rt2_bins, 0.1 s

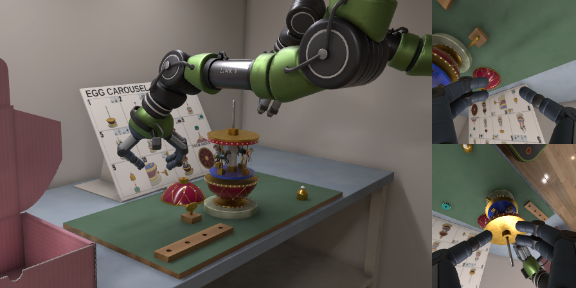R 476 -21 236, 16 30 -94, -71 70 10, 34, tips 0 -26 130, 12 25 131, -12 24 130. L 613 178 124, 23 -32 -92, 67 73 -8, 45, tips 0 32 129, 12 -31 131, -12 -31 131. Base. Camera -168 923 422, 62 -75 -22, -77 -64 3

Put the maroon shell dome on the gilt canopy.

0 119 116 132 126 125 121 185 128 128 128 128 128 128 128 128 128 135 112 126 125 129 124 163 128 128 128 128 128 128 128 128 128 128 128 128
